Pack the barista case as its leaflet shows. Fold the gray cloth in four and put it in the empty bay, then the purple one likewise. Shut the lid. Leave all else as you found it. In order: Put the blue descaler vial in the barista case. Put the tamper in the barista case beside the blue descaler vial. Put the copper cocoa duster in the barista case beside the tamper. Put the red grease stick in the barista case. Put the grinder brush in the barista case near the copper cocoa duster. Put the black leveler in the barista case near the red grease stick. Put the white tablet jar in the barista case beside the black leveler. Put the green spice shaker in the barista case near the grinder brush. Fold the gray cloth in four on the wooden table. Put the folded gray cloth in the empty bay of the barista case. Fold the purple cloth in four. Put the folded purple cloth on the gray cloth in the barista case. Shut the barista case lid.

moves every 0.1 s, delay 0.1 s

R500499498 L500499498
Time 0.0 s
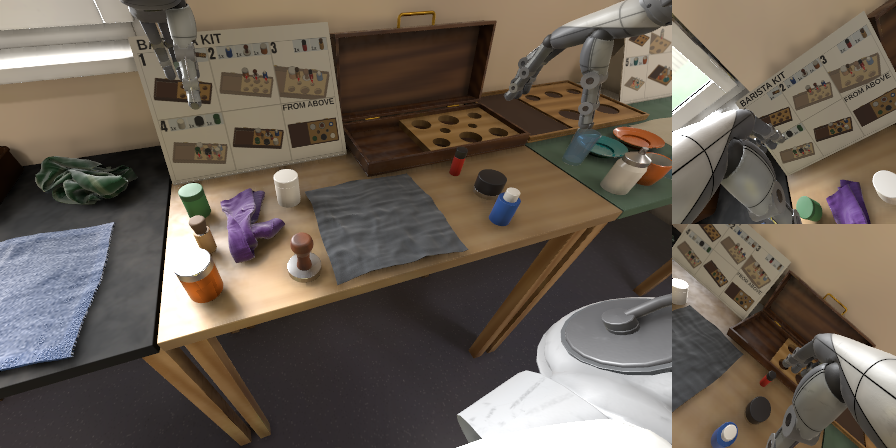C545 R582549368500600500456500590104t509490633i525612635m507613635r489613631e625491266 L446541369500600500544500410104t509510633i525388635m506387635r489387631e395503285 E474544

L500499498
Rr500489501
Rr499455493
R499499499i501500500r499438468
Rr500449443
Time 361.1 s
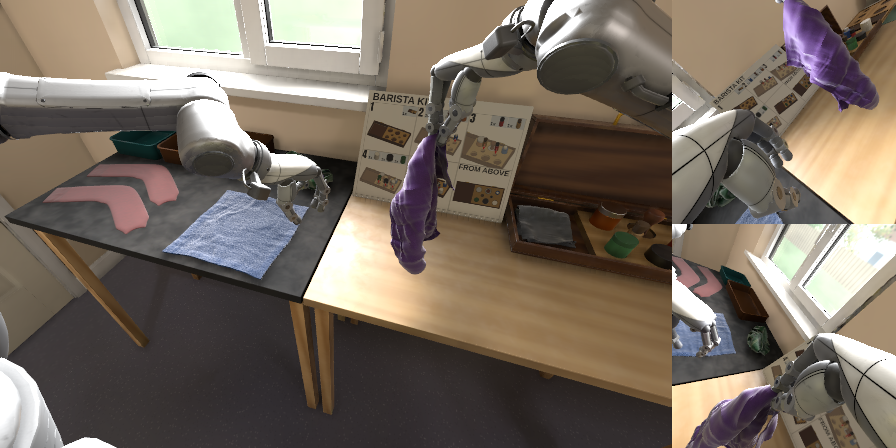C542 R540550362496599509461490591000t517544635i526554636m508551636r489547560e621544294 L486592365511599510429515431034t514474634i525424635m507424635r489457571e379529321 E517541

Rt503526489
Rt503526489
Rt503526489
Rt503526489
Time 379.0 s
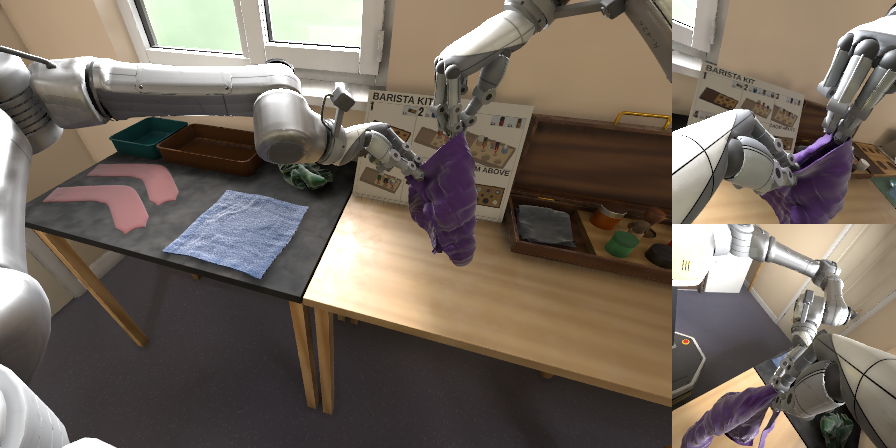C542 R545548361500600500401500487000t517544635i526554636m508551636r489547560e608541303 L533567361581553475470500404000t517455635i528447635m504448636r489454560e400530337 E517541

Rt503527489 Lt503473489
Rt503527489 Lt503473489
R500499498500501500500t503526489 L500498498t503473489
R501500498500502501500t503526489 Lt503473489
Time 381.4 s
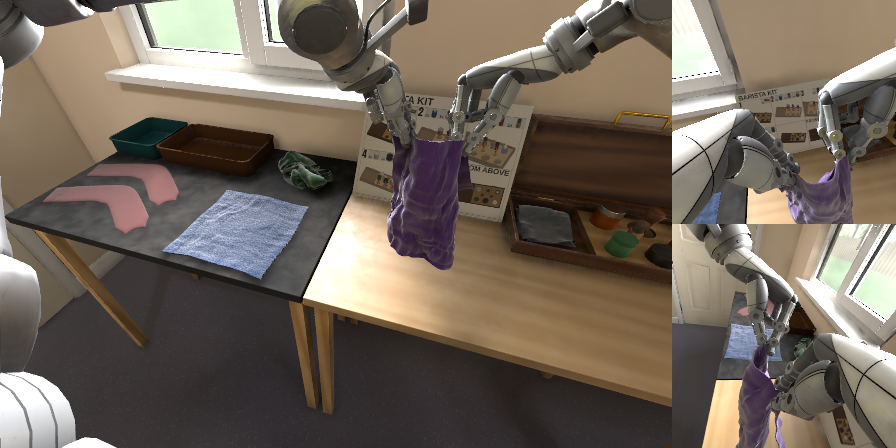C542 R548553358476595481433498574000t517544635i526554636m508551636r489547560e627547289 L526551361542590491481499402000t517455636i528447635m504448635r489454560e412504334 E517541

R499501499497514507500t503527489 L501487498502499511500t503473489
R499501498497515508500t503527489 L500486499503499511500t503473489
R499502498496515508500t503527489e509505490 L500487498503499511500t503473489e520484497
R500502498496514507500t503527489 L500488498502499510500t503473489e519485497
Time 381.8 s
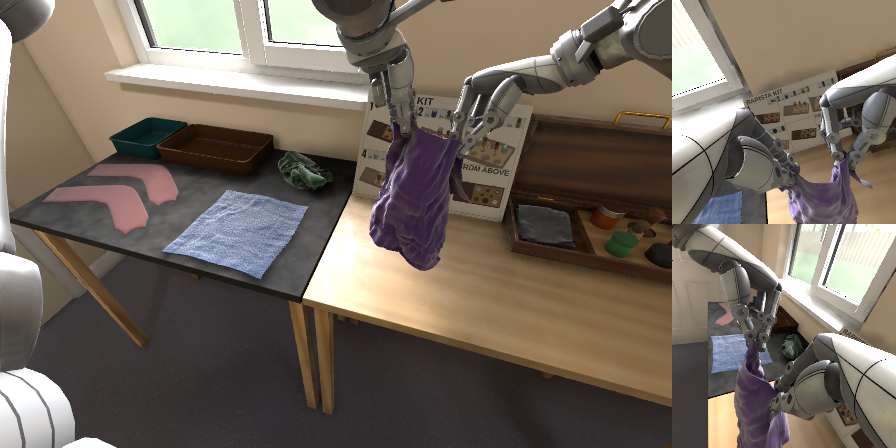C542 R547554358462591483451496587000t517543635i526554636m508551636r489547560e630550285 L525546361527596495482499402000t517455635i528447635m504448635r489454560e419498333 E517541

R499501498496514507500t503527489 L500490498502499509500t503473489
R499501498497515507500t503527489 L500491499502499508500t503473489
R498502498497514507500t503527489 L500492499501499507500t503473489
R499502498497512506500t503527489 L499492498501499506500t503473489
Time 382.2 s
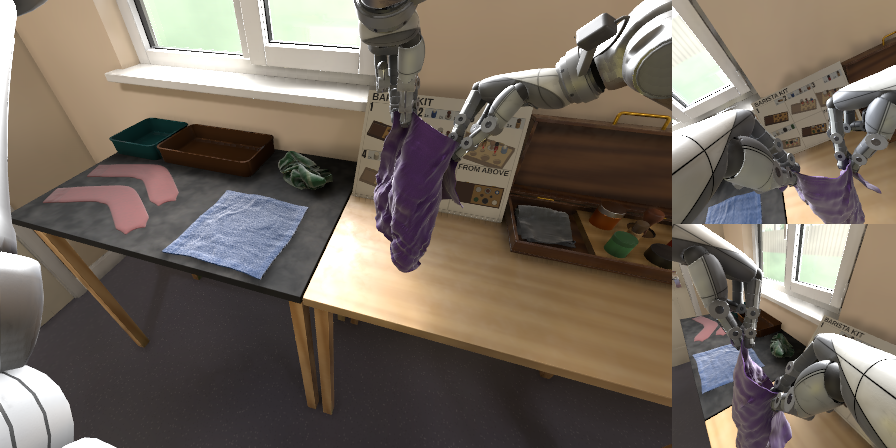C542 R547555358449585488471497596000t517543635i526554636m508551636r489547560e634552280 L525542361514599498484500401000t518455635i528447635m504448635r489454560e426492331 E517541

R499501499497510505500t503527489 L499494498501499505500t503473489
R499500499498508504500t503527489 L499495499501500504500t503473489
R498500499499506503500t503527489 L500496499501500503500t503473489
R498500499499504502500t503527489 L500497499501500502500t503473489
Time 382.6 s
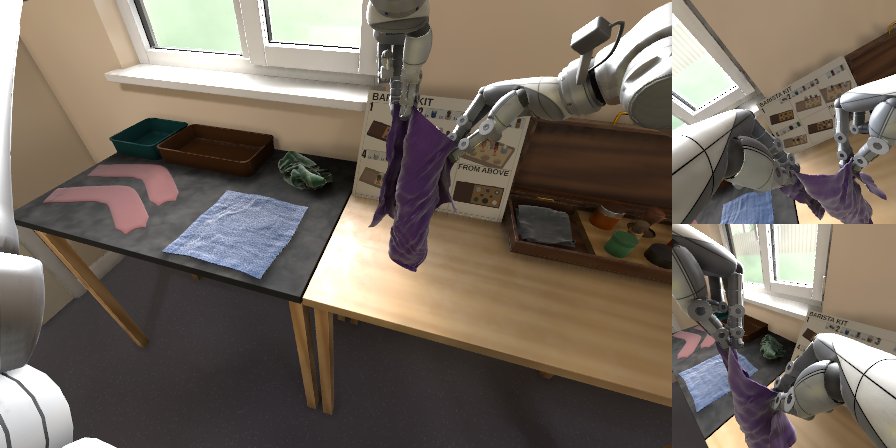C542 R546555358441581493486499599000t517543635i526554636m508551636r489547560e636554278 L524540361507600499485500401000t518455635i528447635m504448635r489454560e429490331 E517541

R499500498t502522491i497491496m498493495r500499501 Lt503473489
Rt501509496i499499499m498501498r500498505 Lt503473489
R499499499t500498499i500510501m499510500r500497510 Lt503473489
Rt499495499m500511500 Lt503473489
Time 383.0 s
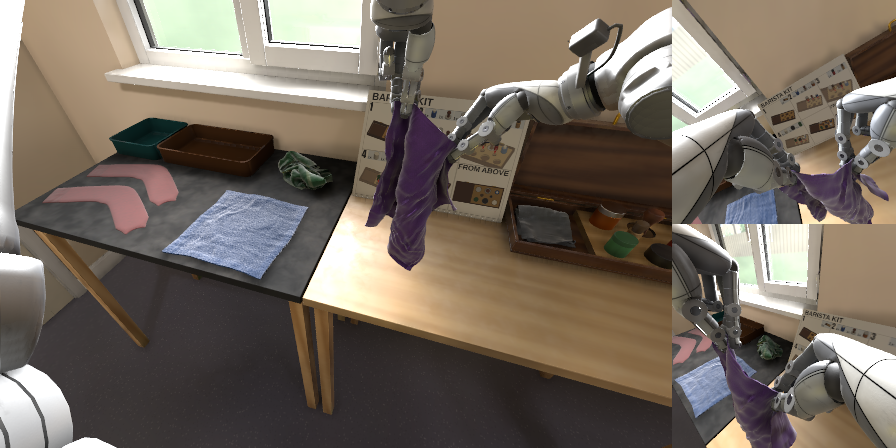C542 R546556358440579494490500600000t517544635i526555636m508552635r489545562e636555278 L525539361505600499485500401000t518455635i528447635m504448635r489454560e431489330 E517541

Rt499493500i499506499m499510501r500499505 Lt503473489
Rt499496500i500501499m499504500r500500502 Lt503473489
Rm499500500 L499499499t503473489
Rt500499500i500501500m500501500 Lt503473489
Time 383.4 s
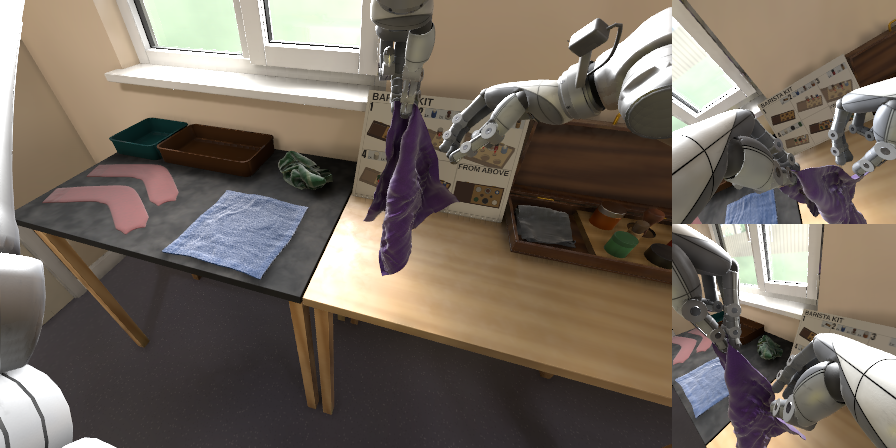C542 R546556358440579494490500599009t517538634i525563635m506563635r489543571e636555278 L525539361505600499485500401000t518455635i528447635m504448635r489454560e431489330 E517541

Rt499497500i500503500m500503500 Lt503473489
Lt503473489
Lt503473489
Rt500499500i500501500 Lt503473489
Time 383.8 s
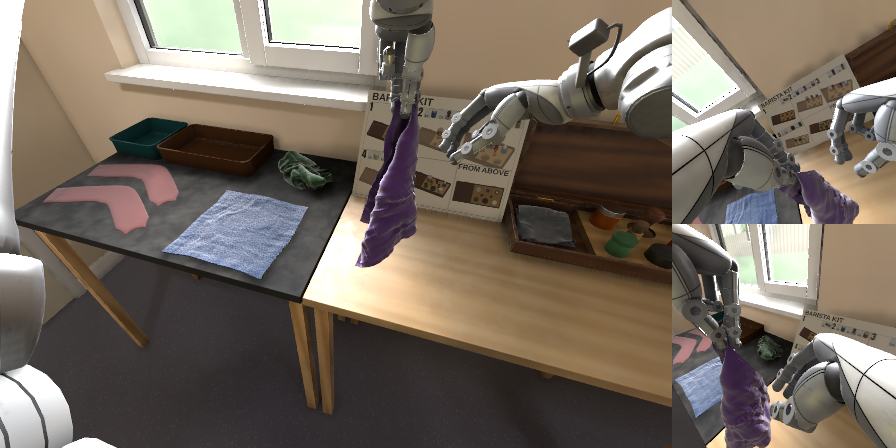C542 R546556358440579494490500599013t516536634i526565635m506566635r489543571e636555278 L525539361505600499485500401000t518455635i528447635m504448635r489454560e431489330 E517541

Rt499497500i500503500m500503500 Lt503473489
Lt503473489
Lt503473489
Lt503473489
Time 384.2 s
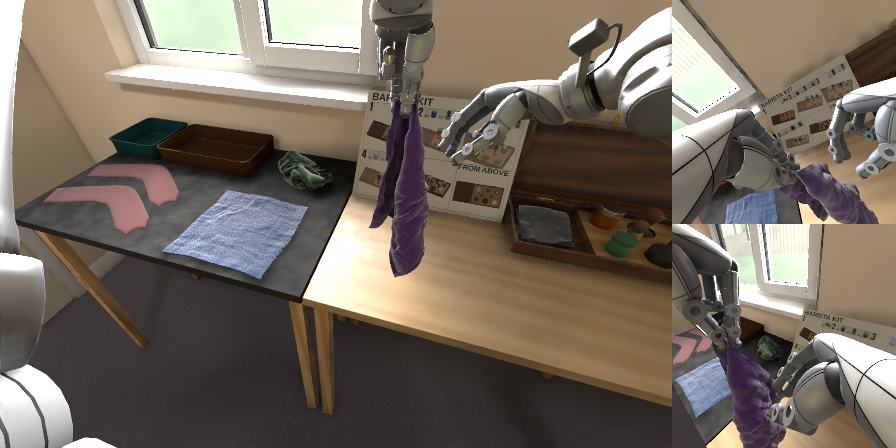C542 R546556358440579494490500599019t516533634i526568635m506568635r489543571e636555278 L525539361505600499485500401000t518455635i528447635m504448635r489454560e431489330 E517541

R501499499t500499500 Lt503473489
R504499498500500502500i500501500 Lt503473489
R509499498500501504500t500498500i500502500m500501500 Lt503473489
R513499497500502505500t500499500i500501500 Lt503473489
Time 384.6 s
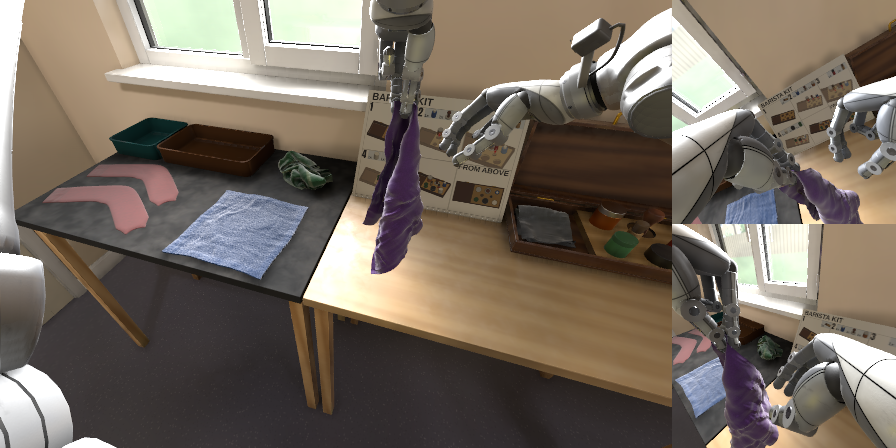C542 R547556358439579494490500599020t516532634i526569635m506569635r489543571e636555277 L525539361505600499485500401000t518455635i528447635m504448635r489454560e431489330 E517541

R516498497500502506500t500498500i500502500m500502500 Lt503473489
R516498497500501507500t500499500i500501500 Lt503473489
R517500497499502507500t500498500i500502500m500503500 Lt503473489
R516502497499502507500t500499500i500501500m500501500 Lt503473489
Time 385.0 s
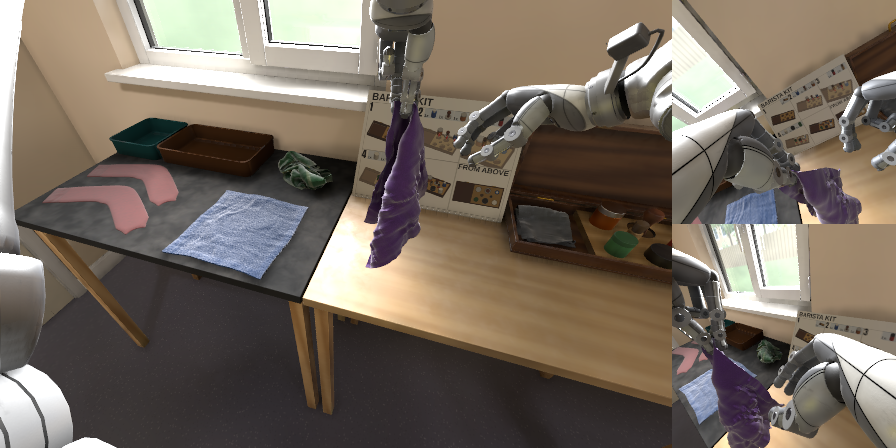C542 R553555357432573495492499600024t515530634i526571635m506571635r489543571e640558271 L525539361505600499485500401000t518455635i528447635m504448635r489454560e430489330 E517541

R516504497500501507500t500498500i500502500m500502500 Lt503473489
R516507497500501507500t500499500i500501500m500501500 Lt503473489
R516513497499501507500t500498500i500502500m500502500 Lt503473489
R517519497499500508500t500499500i500501500m500501500 Lt503473489
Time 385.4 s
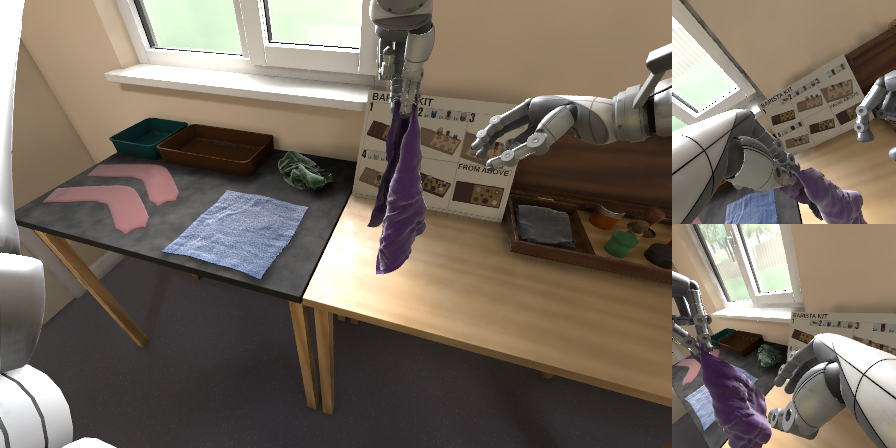C542 R560557356425566496495499600028t515529634i526573635m506573635r489543571e643563264 L525539361505600499485500401000t518455635i528447635m504448635r489454560e430489330 E517541

R517524497499500508500t500498500i500502500m500502500 Lt503473489
R517527497500500508500i500501500m500501500 Lt503473489
R517527497500500508500t500498500i500502500m500501500 Lt503473489
R516526497500500508500i500501500 Lt503473489
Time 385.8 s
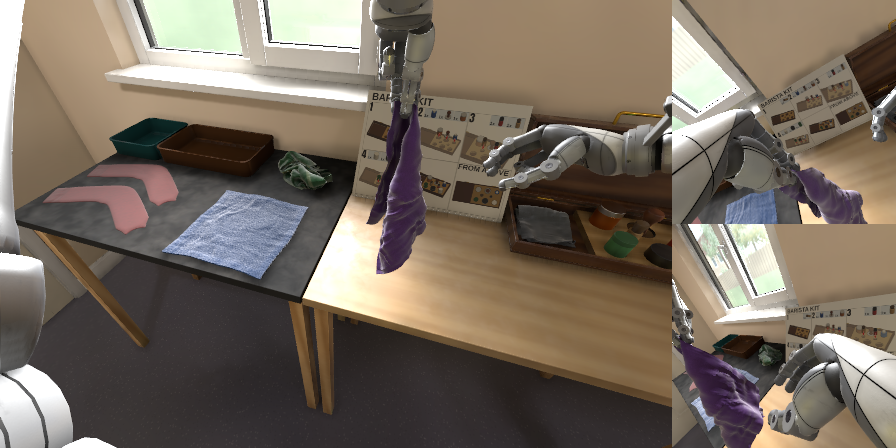C542 R567566355417556496495500600032t515527634i526575635m506575635r489543571e645572256 L525539361505600499485500401000t518455635i528447635m504448635r489454560e430489331 E517541

R514523497499500507500m500501500 Lt503473489
R511519497499500505500t500499500 Lt503473489
R507513498500500504500 Lt503473489
R504508499 Lt503473489
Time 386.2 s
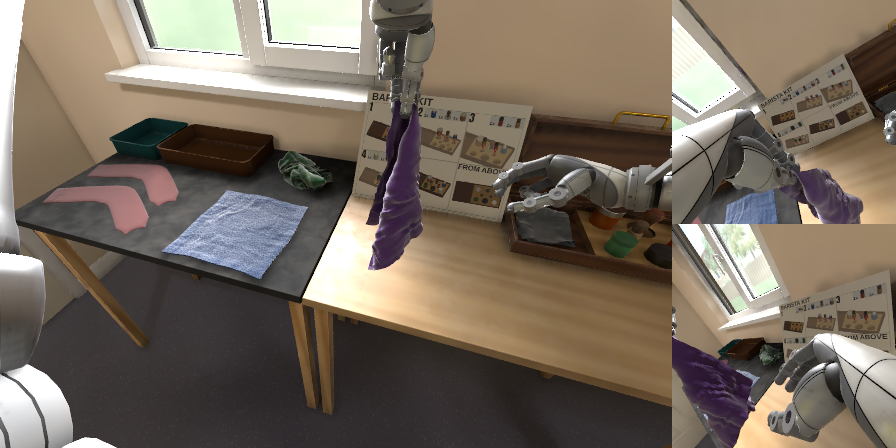C542 R573576354412547496495500600034t515526634i526576635m507576635r489543571e645580250 L525539361505600499485500401000t518455635i528447635m504448635r489454560e430489331 E517541

R501504499500500501500 Lt503473489
Lt503473489
Lt503473489
Lt503473489
